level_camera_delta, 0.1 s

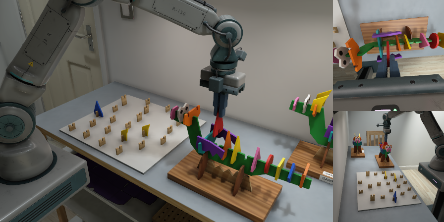R 141 396 717, -1 100 -1, 79 0 -61, 5. Base. Camera 653, -1 48 88, 100 2 0

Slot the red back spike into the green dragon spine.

R503529499500500499495 B500500500
